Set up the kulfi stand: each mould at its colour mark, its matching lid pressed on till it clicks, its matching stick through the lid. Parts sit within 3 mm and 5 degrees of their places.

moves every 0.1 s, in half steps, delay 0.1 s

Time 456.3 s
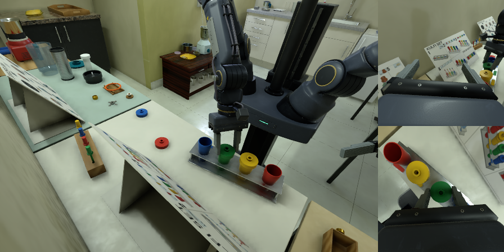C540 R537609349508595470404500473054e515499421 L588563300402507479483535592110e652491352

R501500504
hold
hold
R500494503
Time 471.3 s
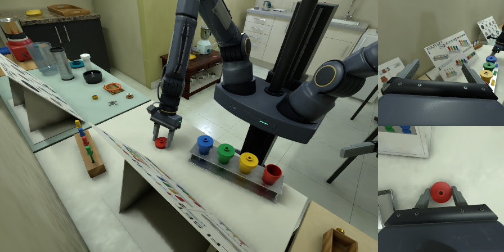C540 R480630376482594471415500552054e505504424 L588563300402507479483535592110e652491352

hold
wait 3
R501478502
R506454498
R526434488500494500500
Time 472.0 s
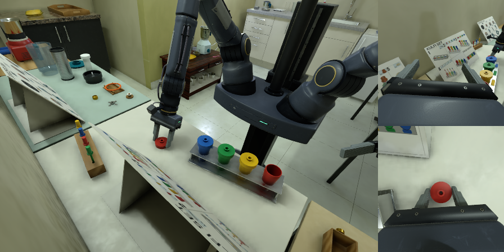C540 R480627376482594471415500553054e505502428 L588563300402507479483535592110e652491352

R550426477500486500500
R566426468500480500500
R574430462500476500500
R580436460500474500500
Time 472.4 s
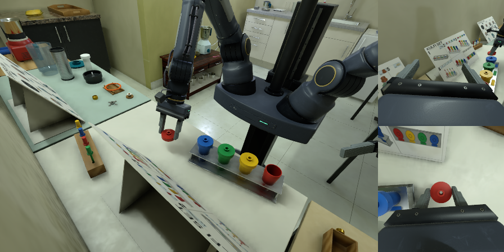C540 R489614371484594469411499545054e510495434 L588563300402507479483535592110e652491352

R584442459500474500500
R587450457500472500500
R591458454499470498500
R592466453500470497500
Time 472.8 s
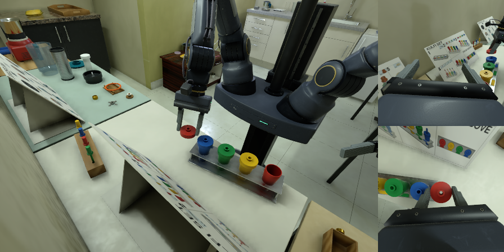C540 R510600361491594467403499523054e516490437 L588563300402507479483535592110e652491352

R594474452500472500500
R597482452500472500500e511508464
R599490453499470498500
R598496451499472498500
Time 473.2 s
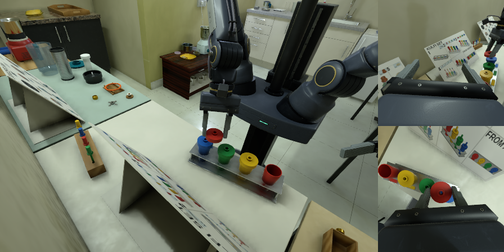C540 R531595350499594466400499501054e519492429 L588563300402507479483535592110e652491352

R597500452500474500500
R598506451500474500500
R597510452499476498500
R592516456499482498500
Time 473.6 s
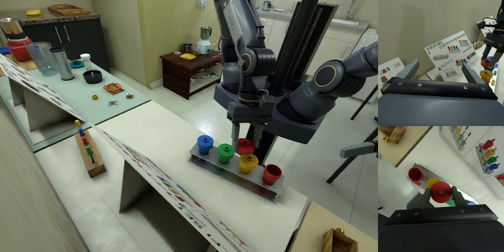C540 R552596339506594467402500482054e525496417 L588563300402507479483535592110e652491352

R587518459497486500500
R564514469497490500500
R540508480
R518504494
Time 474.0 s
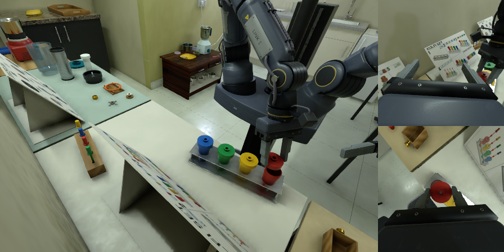C540 R568599332509594467404500473054e531500408 L588563300402507479483535592110e652491352

R506500501500500500500
hold
hold
hold
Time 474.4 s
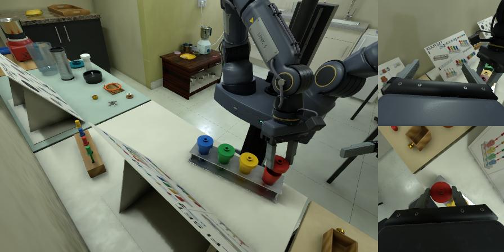C540 R570600331509594467404500472054e533501407 L588563300402507479483535592110e652491352

hold
hold
R498498504
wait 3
R500512503
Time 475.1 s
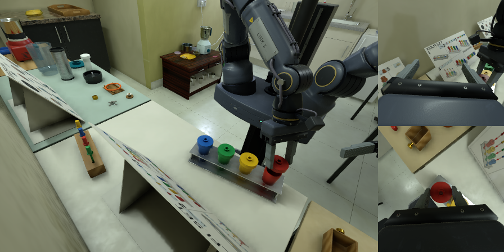C540 R570600331509594467404500472054e533501407 L588563300402507479483535592110e652491352

R500526503
R500530503
R500524503
R500522503
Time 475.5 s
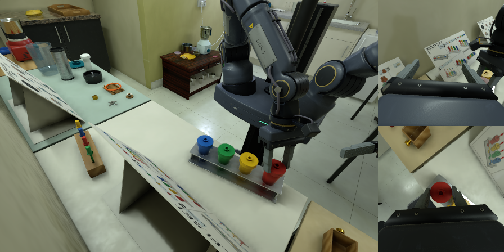C540 R570606331509594467404500472054e534503404 L588563300402507479483535592110e652491352

R500520503
R500518503
R500516503
R500518503
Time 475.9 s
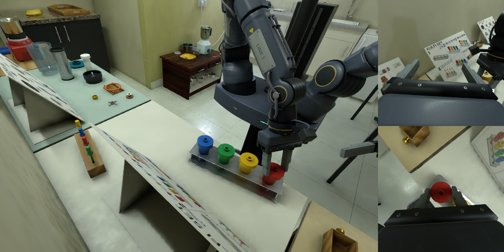C540 R570609331509594467404500472054e534504403 L588563300402507479483535592110e652491352

R500516503
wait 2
R500508503500500500510
R500502503500500500513
R500500503
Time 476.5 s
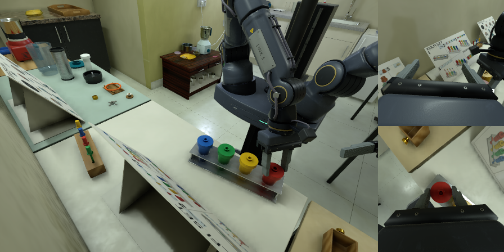C540 R570609331509594467404499472054e535504403 L588563300402507479483535592110e652491352

hold
hold
R500494503
R498478504
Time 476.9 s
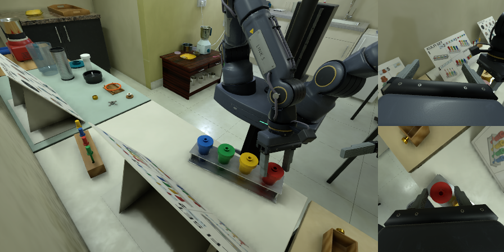C540 R570609331509594467404500472067e535504403 L588563300402507479483535592110e652491352

R489462506500500500465
R460454513500506500500
R430456520500512500500
R409466526500514500500e448482547
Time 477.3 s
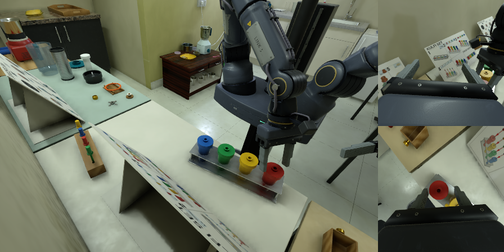C540 R564601332508594467403500475067e529499410 L588563300402507479483535592110e652491352

R400476527500516500500
R396484528500518500500
R394488529499518498500
R391492532497520500500
